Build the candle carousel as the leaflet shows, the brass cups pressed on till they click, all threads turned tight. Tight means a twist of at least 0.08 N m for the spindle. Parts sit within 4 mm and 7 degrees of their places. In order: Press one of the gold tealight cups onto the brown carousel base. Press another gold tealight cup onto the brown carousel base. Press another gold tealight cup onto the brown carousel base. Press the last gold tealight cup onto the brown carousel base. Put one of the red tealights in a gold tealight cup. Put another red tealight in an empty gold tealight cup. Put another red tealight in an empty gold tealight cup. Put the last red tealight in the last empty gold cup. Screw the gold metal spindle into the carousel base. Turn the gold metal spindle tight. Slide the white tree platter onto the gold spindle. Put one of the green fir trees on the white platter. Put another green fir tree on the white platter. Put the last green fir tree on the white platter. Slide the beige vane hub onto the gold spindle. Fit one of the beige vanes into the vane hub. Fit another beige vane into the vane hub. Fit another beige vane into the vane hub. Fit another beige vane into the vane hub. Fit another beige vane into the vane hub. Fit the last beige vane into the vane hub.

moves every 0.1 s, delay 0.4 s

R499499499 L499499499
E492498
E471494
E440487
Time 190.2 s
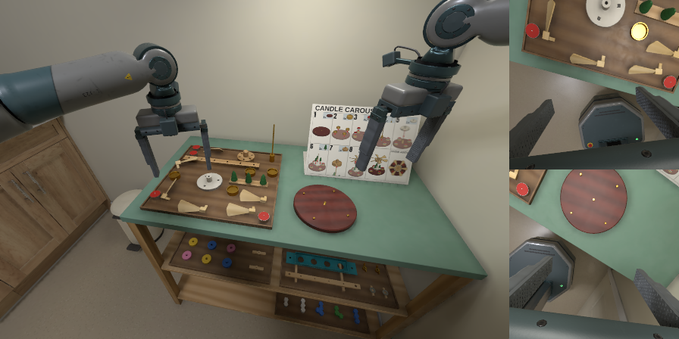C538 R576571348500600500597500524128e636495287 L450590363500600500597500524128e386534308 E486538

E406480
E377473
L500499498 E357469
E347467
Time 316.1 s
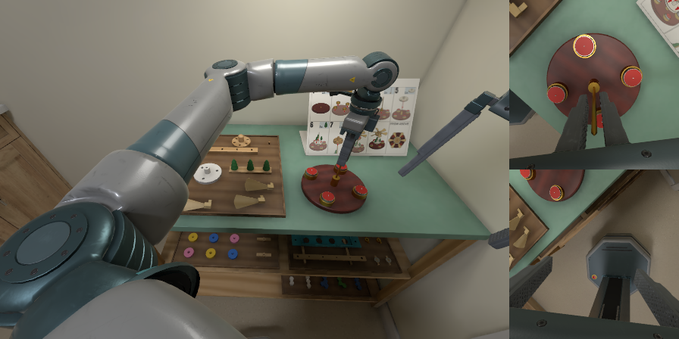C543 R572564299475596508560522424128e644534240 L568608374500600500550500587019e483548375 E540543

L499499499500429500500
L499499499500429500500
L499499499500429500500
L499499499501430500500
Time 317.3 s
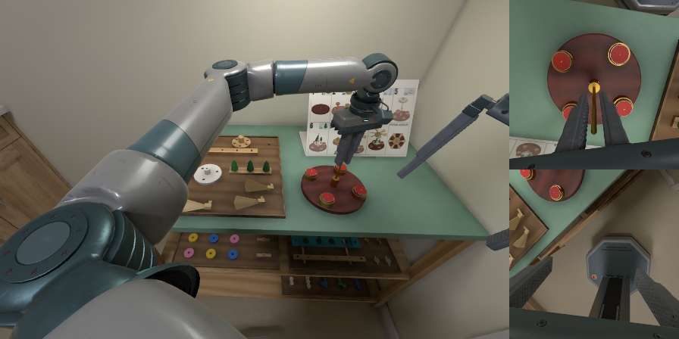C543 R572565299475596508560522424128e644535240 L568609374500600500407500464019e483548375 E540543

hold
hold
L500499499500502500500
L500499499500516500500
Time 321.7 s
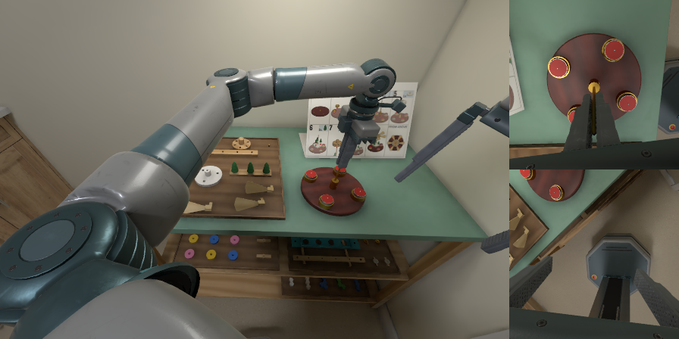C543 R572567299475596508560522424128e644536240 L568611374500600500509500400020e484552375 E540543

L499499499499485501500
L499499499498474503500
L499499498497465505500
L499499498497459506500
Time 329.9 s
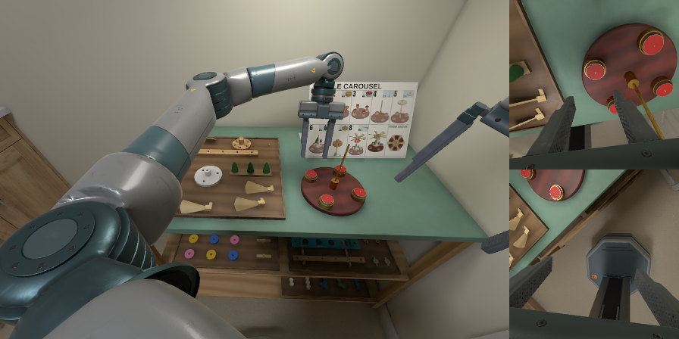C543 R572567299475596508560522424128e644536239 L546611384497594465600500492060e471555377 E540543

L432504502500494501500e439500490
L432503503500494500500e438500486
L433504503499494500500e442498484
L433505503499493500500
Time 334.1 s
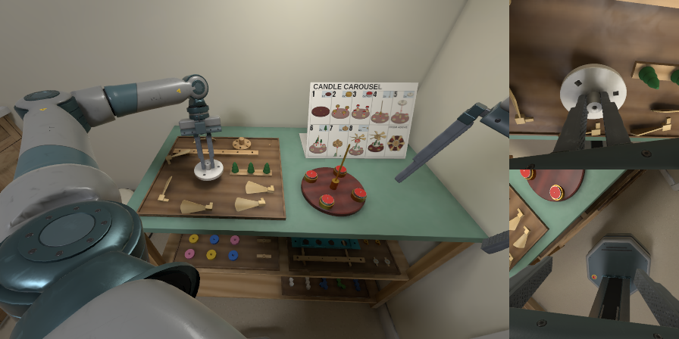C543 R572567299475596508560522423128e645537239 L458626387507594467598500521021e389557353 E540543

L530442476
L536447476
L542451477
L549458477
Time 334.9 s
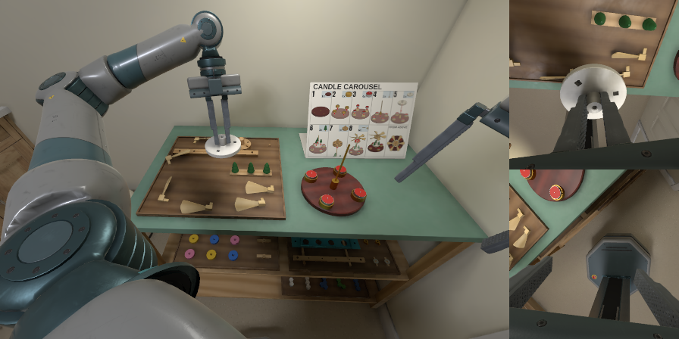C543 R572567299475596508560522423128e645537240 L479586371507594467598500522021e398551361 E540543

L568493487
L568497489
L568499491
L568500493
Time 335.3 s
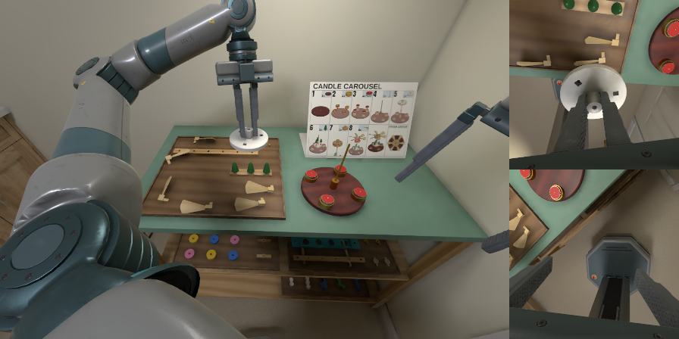C543 R572567299475596508560522423128e645537240 L499577365507594467598501521021e415546369 E540543

L568501496
L568502501e565494504
L568504505
L567505511
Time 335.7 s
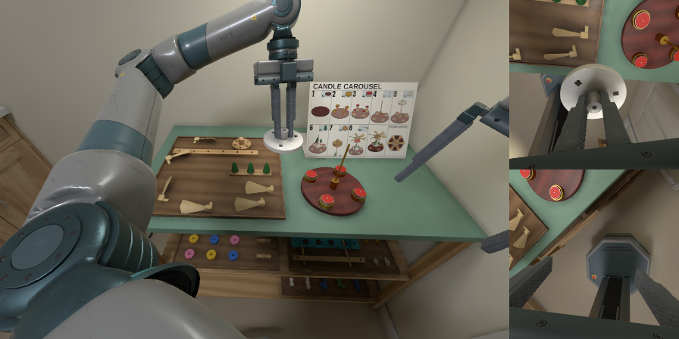C543 R572567299475596508560522423128e644537240 L521577362507594466598501521021e435543376 E540543

L564507516
L558507520501500499500
L550507521
L538506518
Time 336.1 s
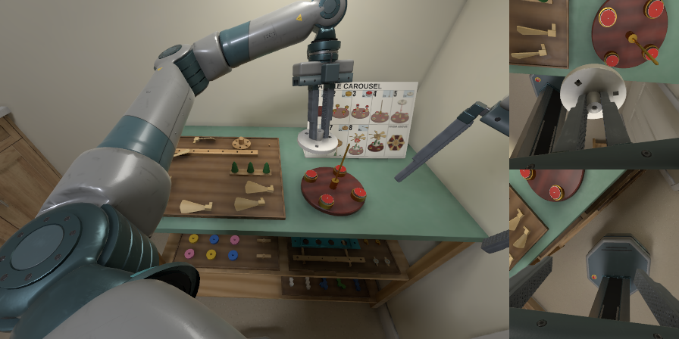C543 R572567299475596508560522423128e644536240 L541577363506594466598501521021e457541378 E540543

L526504514
L513502509
hold
hold
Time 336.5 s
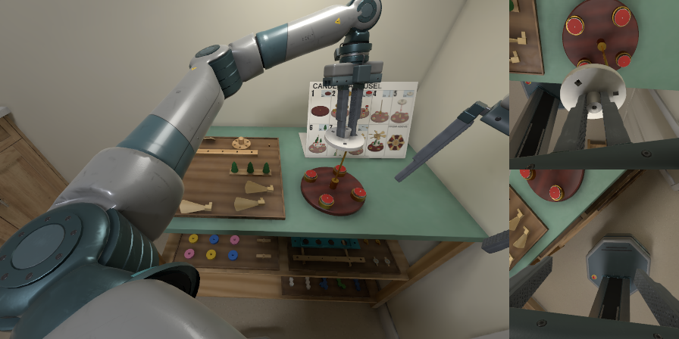C543 R572567299475596508560522423128e644536240 L563580370507594466598501521021e477541375 E540543

hold
L500499499
hold
L500502499
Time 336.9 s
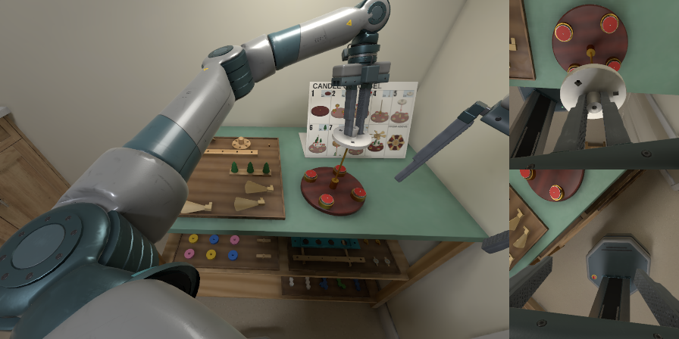C543 R572567299475596508560522424128e644536240 L568581373507594466598500521021e484541374 E540543

L500508498500501500500
L499513498
L499517499
L499520499
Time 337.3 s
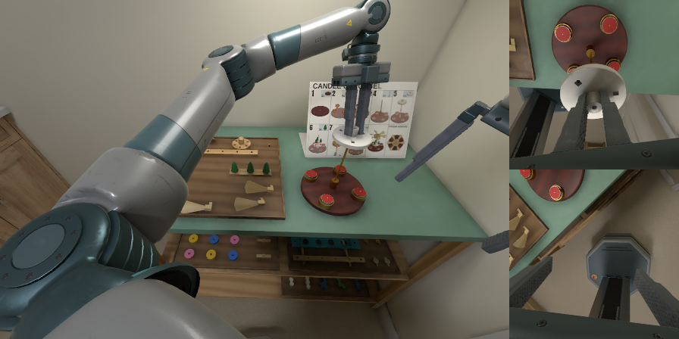C543 R572567299475596508560522424128e644536240 L568581373507594467598500521021e484541374 E540543

L500524499
L500531498
L499538499
L499545499e498524502
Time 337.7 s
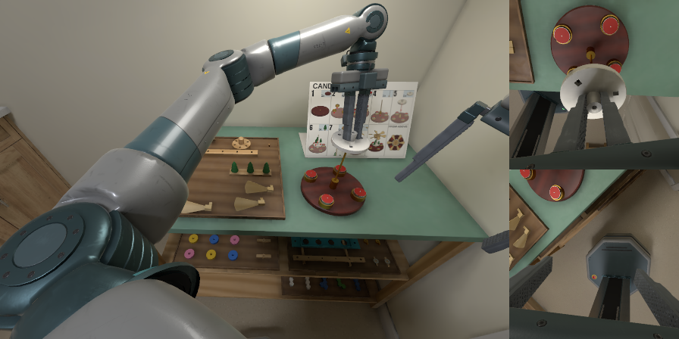C543 R572567299475596508560522424128e644536240 L568586373507594466598500520021e484543374 E540543

L499548499e496525501
L499548499e499523501
Re500502500 L499548499
L500542499e501522499
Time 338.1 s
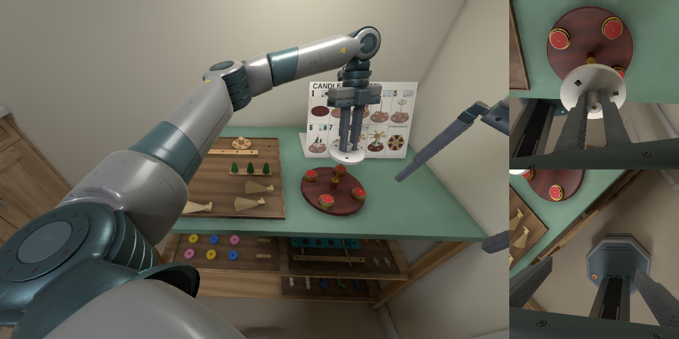C543 R572567299475596508560522424128e644536240 L568597373507594466598500520021e483549375 E540543

L500534499e501521498
L499528498e501519498
L500520499
L500514499
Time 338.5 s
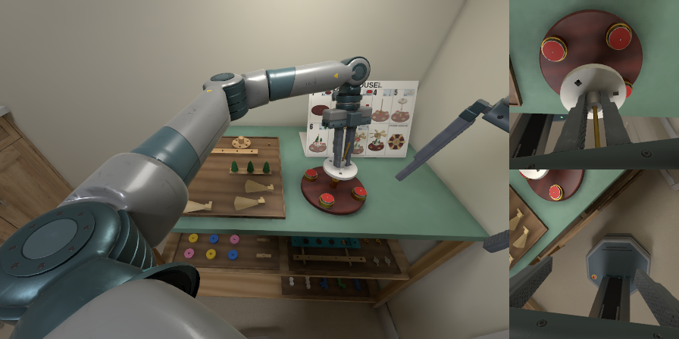C543 R572566299475596508560522424128e644536240 L568613373507594466598500520021e481556375 E540543

hold
hold
L499500499
hold
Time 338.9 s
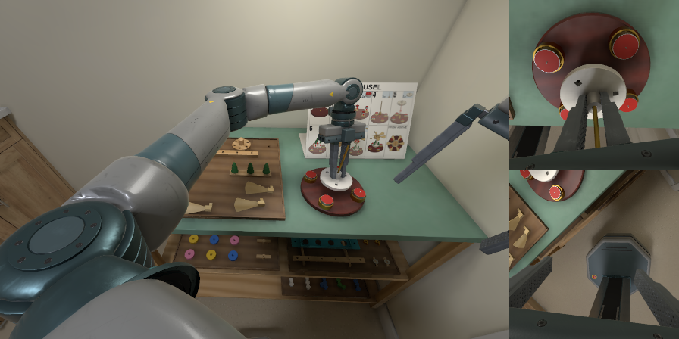C543 R572568299475596508560522423128e644537239 L568624373507594466598500520021e481563375 E540543

hold
hold
L499499499500500500513
hold
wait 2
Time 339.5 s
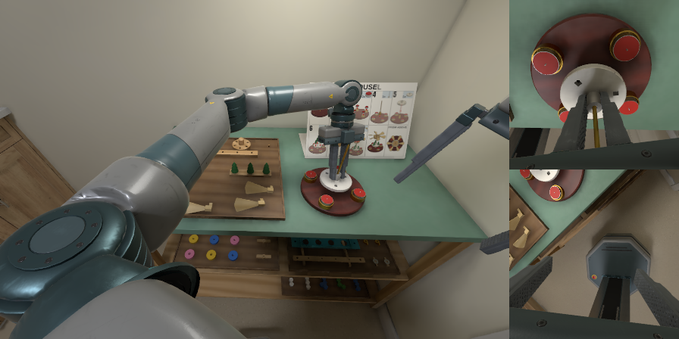C543 R572568299475596508560522424128e644537239 L568625373507594466598500520021e481564375 E540543

L499498499
L499490502
L498480506
L495465512
L489458516501498501510
L474468517503489504500
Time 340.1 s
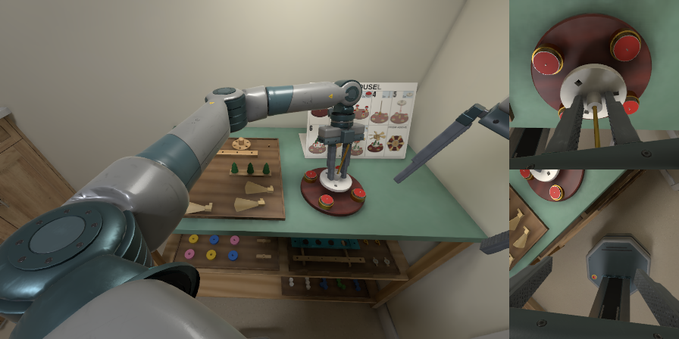C543 R572568299475596508560522423128e644537239 L568625373507594466598500520034e481564375 E540543

L459484517505479508500
L449499516506472510500
L446505515507469511500
L444507514507467511500
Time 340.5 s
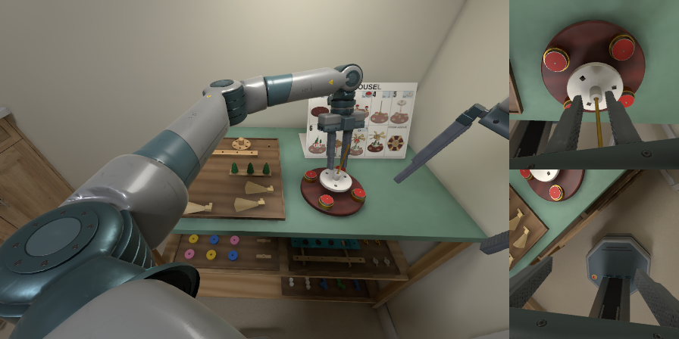C543 R572568299475596508560522424128e644536239 L567616376507594466598500521035e480559375 E540543

L443508514508464510500
L442509514509462509500
L443509514509461508500e449496498
L445510513509463507500e452496495
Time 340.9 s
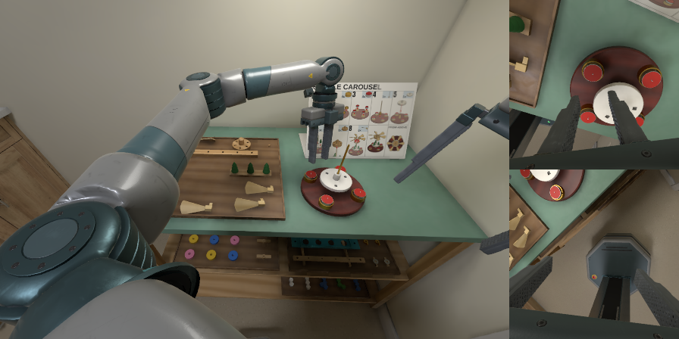C543 R572568299475596508560522424128e644537239 L550613383505597476586508551044e466556378 E540543

L447512513508466506500
L451514512507471505500
L456516510506475503500
L465515507505480502500
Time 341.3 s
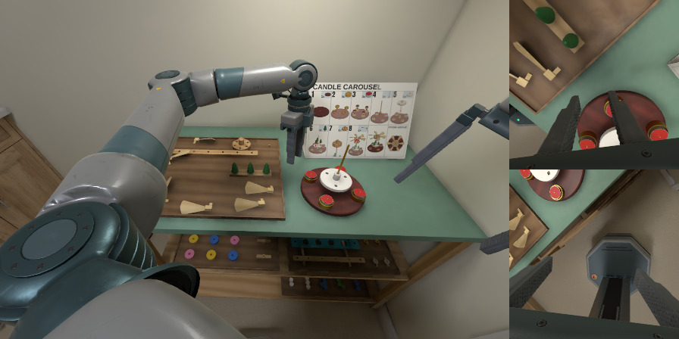C543 R572568299475596508560522424128e644537239 L531617388503599488555508583044e448555378 E540543

L474512505504485502500
L486506503503491501500
L494502500
hold
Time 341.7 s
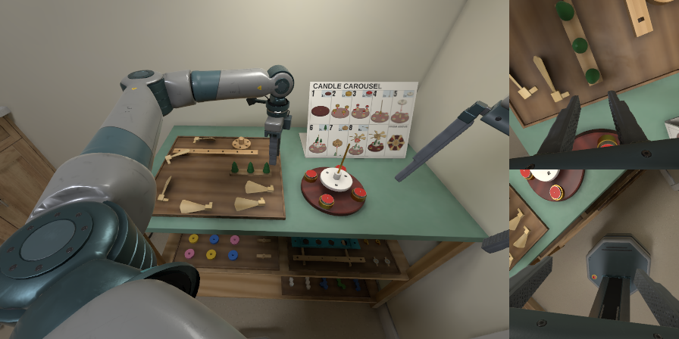C543 R572567299475596508560522424128e644536240 L517620392501600496527504596044e433554376 E540543

hold
hold
L500507499
L500516499
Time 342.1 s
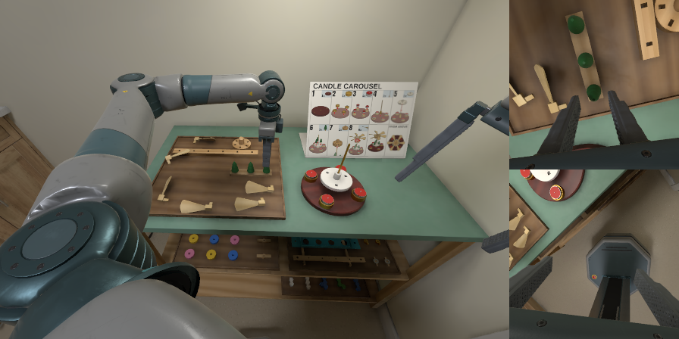C543 R572567299475596508560522424128e644536239 L510624393500600500513500599044e427555374 E540543

L500526499
L500529498
L500527498
L500522498
L500513498
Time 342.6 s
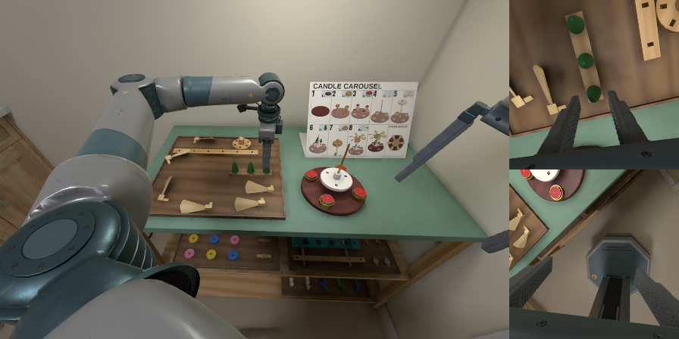C543 R572567299475596508560522423128e644536240 L510625393500600500513500599044e427556374 E540543

hold
L501500499500500500500
hold
L500499499500500500460
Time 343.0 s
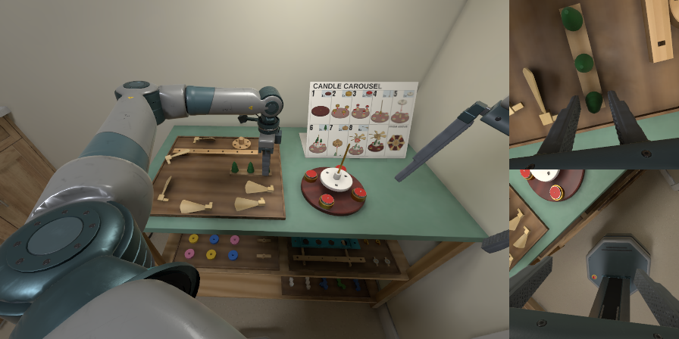C543 R572567299475596508560522423128e644536239 L510635393500600500513500599044e427560374 E540543

L500499499500500500460
L500499499500500500470
hold
L500497499
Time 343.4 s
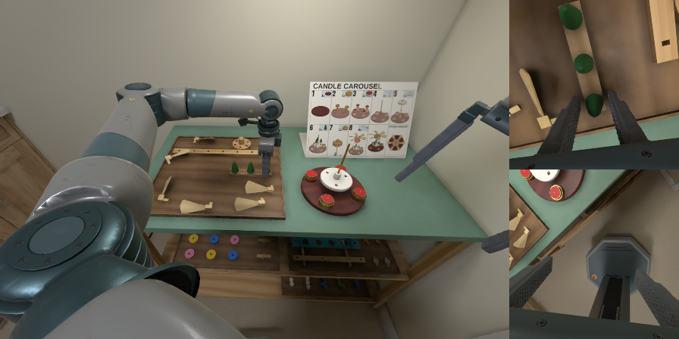C543 R572567299475596508560522424128e644536240 L510637393500600500513500599044e428561374 E540543

L500489499
L502479498500501500500e505489502
L513467495500505500500
L526459491500509500500
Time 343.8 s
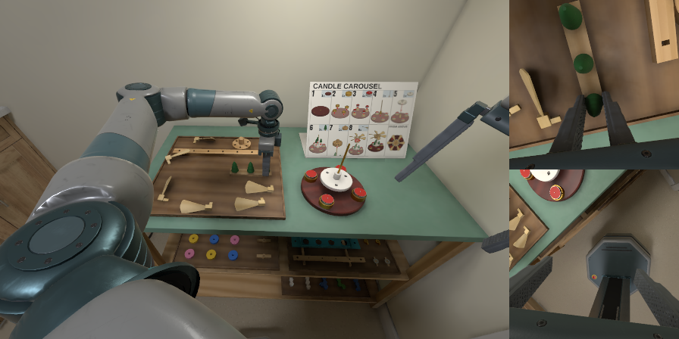C543 R572567299475596508560522423128e644536240 L510637393500600500513500599026e428561374 E540543

L543460488501513500500
L554466485500516500500
L562476483500518501500
L565482481500519500500
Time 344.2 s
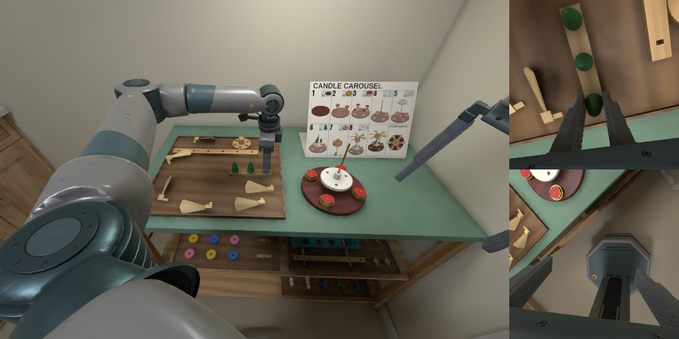C543 R572567299475596508560522423128e644536239 L511631393500600499514500599026e428557374 E540543

L567486481501520500500
L567486481501521499500
L562486482501518499500
L555487484500514499500
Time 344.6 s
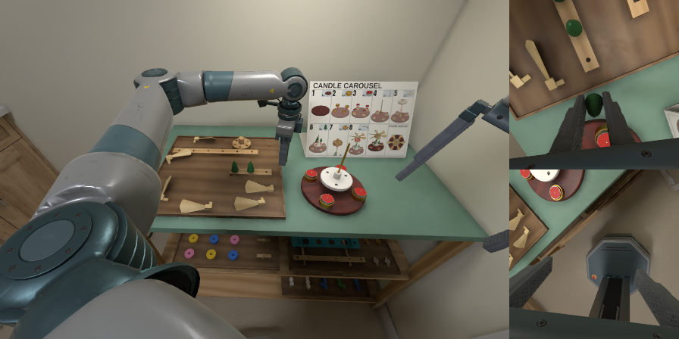C543 R572566299475596508560522423128e644536240 L527620389500600499531501595026e443553377 E540543

L542489488500510499500e545491494
L530491491500507500500e533493495
L517494495
L508496497501502499500
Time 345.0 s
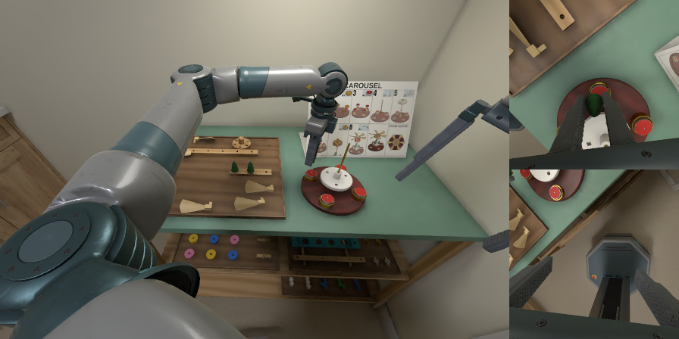C543 R572566299475596508560522423128e644536240 L549615383500600500552501585026e464551378 E540543

hold
hold
hold
L500506499
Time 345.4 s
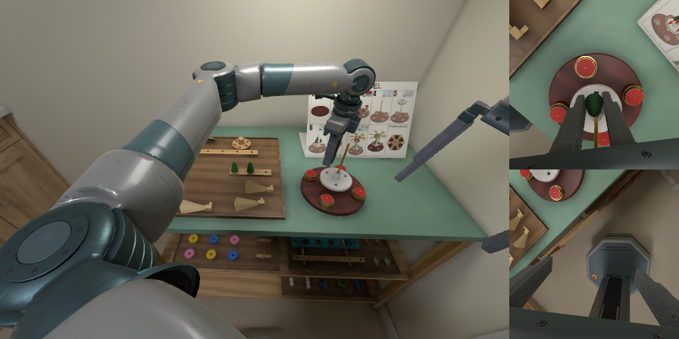C543 R572567299475596508560522423128e644536239 L561613380499600500560501580026e476550376 E540543

L501513499
L501518499
L501519499
L501516499
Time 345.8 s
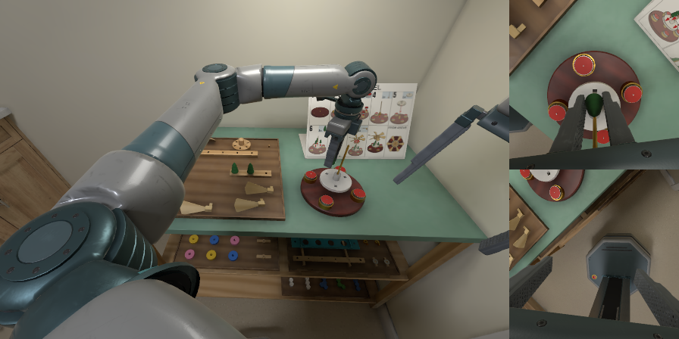C543 R572568299475596508560522423128e644537239 L562614380500600500561500579026e477550376 E540543

L500515498
L500512499
L500510499
L499506499
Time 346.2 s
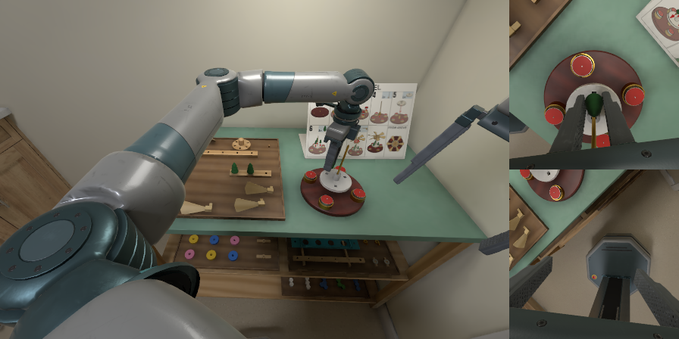C543 R572568299475596508560522423128e644537239 L562619380500600500561500580026e477553376 E540543

hold
hold
hold
L499496499
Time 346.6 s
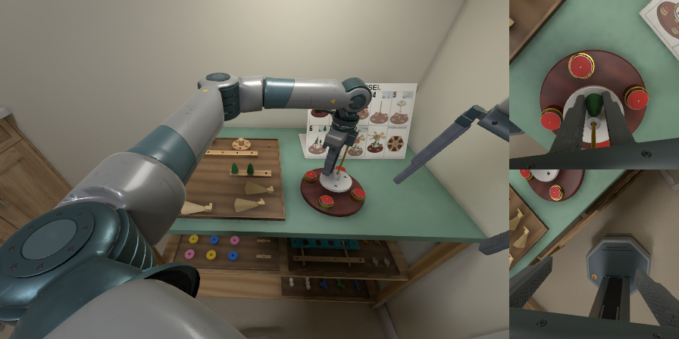C543 R572568299475596508560522424128e644537239 L563624380500600500561500579026e477556376 E540543

L499488499
L499478499
L499470499
L499470499
L499476498
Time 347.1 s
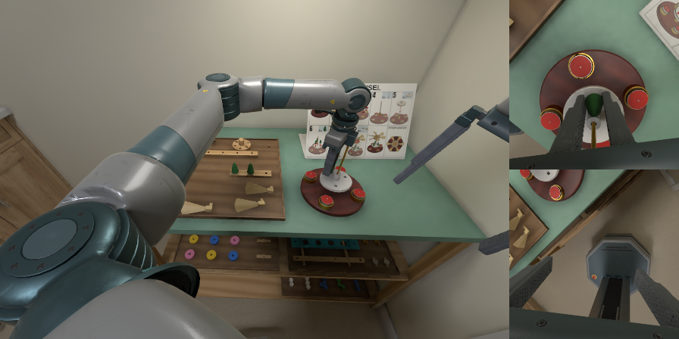C543 R572568299475596508560522424128e644537240 L563624380501600500561499580026e477556377 E540543

L500485499
hold
hold
hold
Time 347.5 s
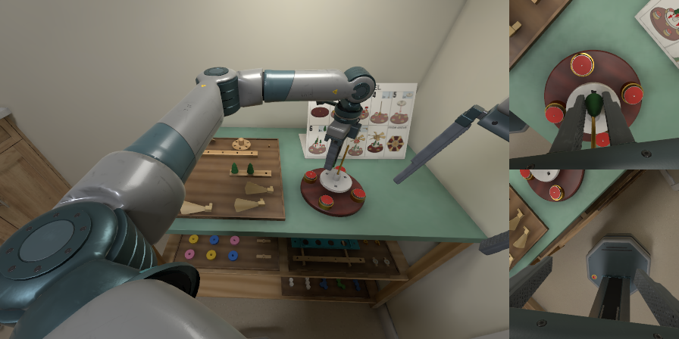C543 R572568299475596508560522423128e644537239 L562616380500600500561499579026e477552376 E540543

L499507498
L499515498
L499521498
L500521498
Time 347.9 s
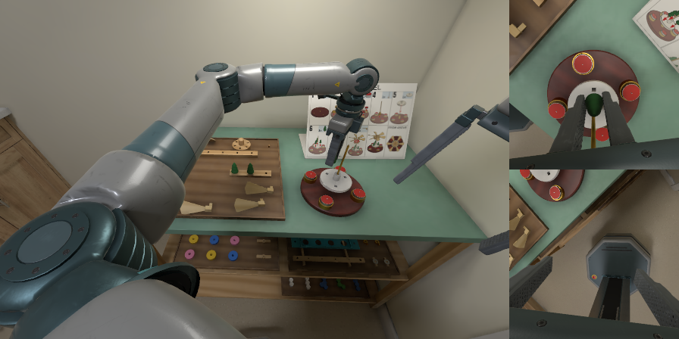C543 R572568299475596508560522423128e644537239 L562613380500600500561500580026e477550376 E540543

L500519498
L499517498
L499515499
L499512500500500500500
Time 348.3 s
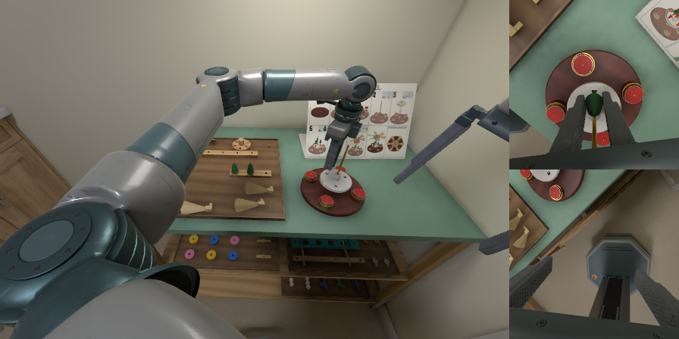C543 R572568299475596508560522424128e644537239 L562617380500600500561500579026e477552376 E540543

hold
L499504499
hold
hold
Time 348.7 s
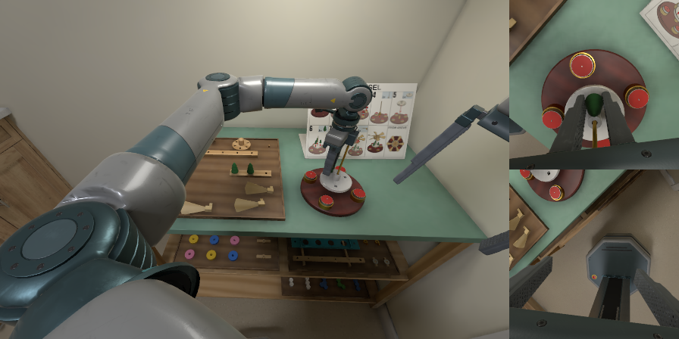C543 R572568299475596508560522423128e644537239 L562623379500600500561500579026e477555376 E540543

L499496499
L499488499
L499478499
L500470499
L499470499
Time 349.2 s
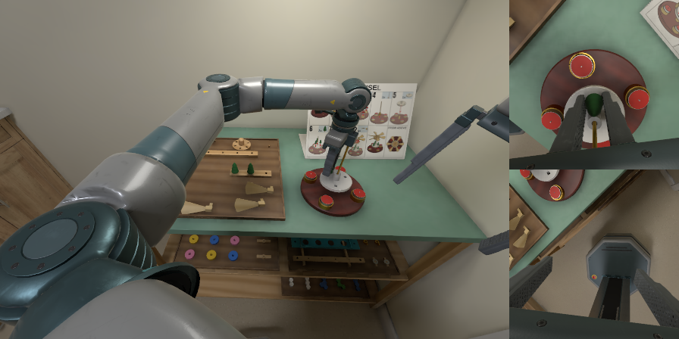C543 R572568299475596508560522424128e644537240 L563624380500600500561500579026e477556377 E540543

L499476499
L500485499
L500492499
hold
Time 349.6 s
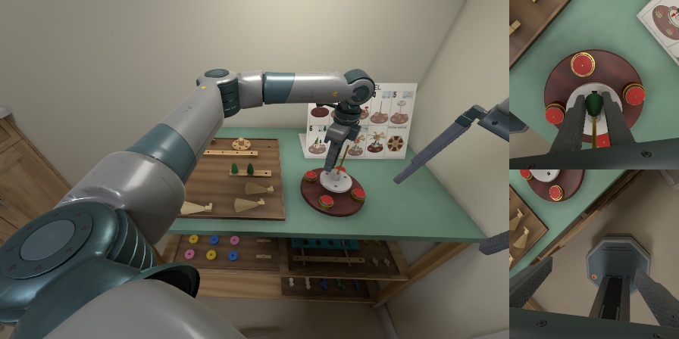C543 R572568299475596508560522423128e644537239 L562617379500600500561500579026e477553376 E540543

hold
hold
L499508499
L499516500
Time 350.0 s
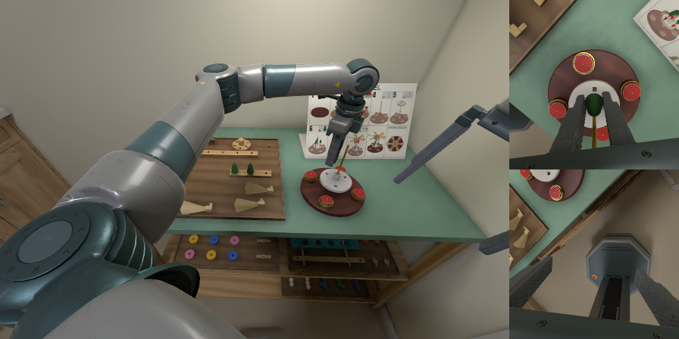C543 R572568299475596508560522424128e644537239 L562612379500600500561500580026e477550376 E540543

L499522500
L500521500
L500519500
L500517499
L499514499
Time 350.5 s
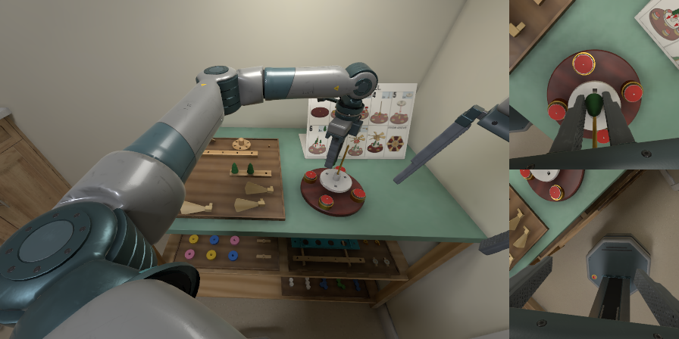C543 R572568299475596508560522424128e644537240 L562616380500600500561500579026e477552376 E540543

L499512499
L499508499
hold
hold
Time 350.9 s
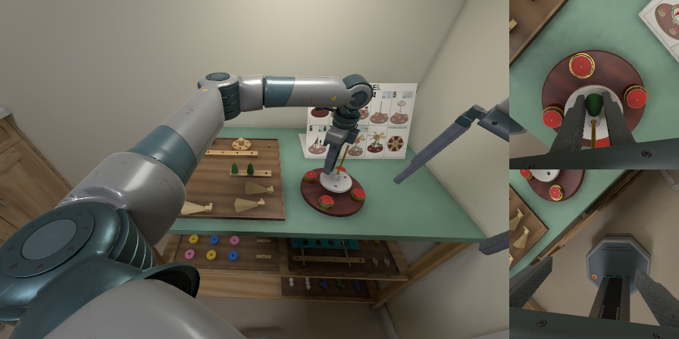C543 R572568299475596508560522423128e644537239 L562622380500600500561500579026e477555376 E540543

hold
hold
L500499499500500500513
hold
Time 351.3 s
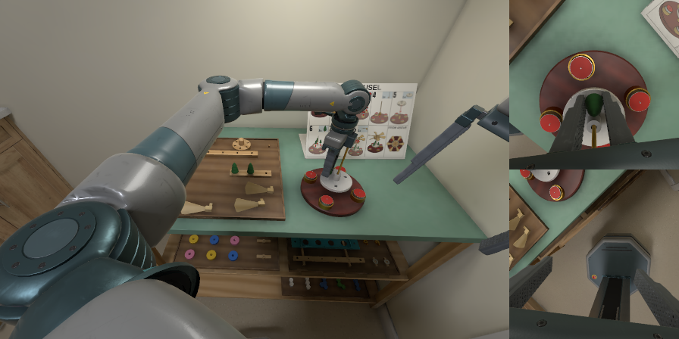C543 R572568299475596508560522424128e644537239 L562625380500600500561500579026e477557376 E540543

hold
hold
L499493499
L499483499e502489500
L498470499
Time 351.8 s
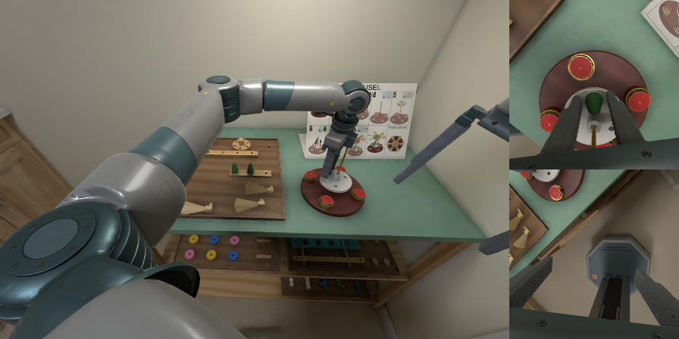C543 R572568299475596508560522423128e644537239 L562625380500600500561500579039e477557376 E540543

L496460499
L483462502500497500505
L463475507500490500500
L444488511500484500500
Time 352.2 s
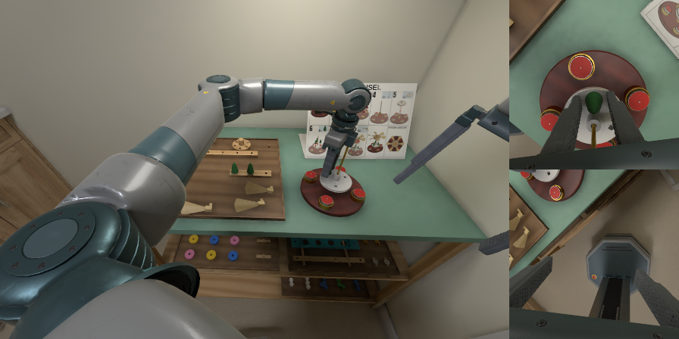C543 R572568299475596508560522423128e644537239 L562624380500600500561500579039e477556376 E540543

L434496513500481500500
L431498513499480500500
L431500513499480500500
L431502513499479501500
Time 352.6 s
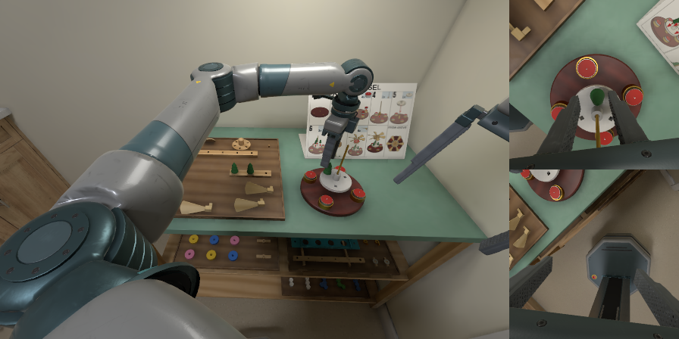C543 R572568299475596508560522424128e644537240 L558612381500600500558500582044e472550377 E540543

L432505513500477501500
L432510513500477501500e439503489
L434515512500480500500
L438520511500484500500
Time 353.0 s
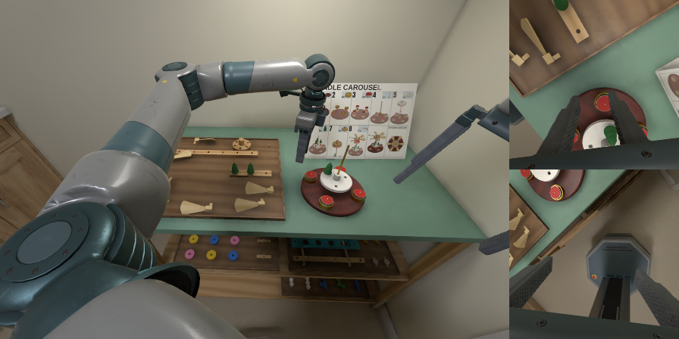C543 R572568299475596508560522424128e645537239 L536611385501600500538500592044e451550378 E540543

L446524509500486501500
L458524507500488501500
L470521505500490501500
L482514503
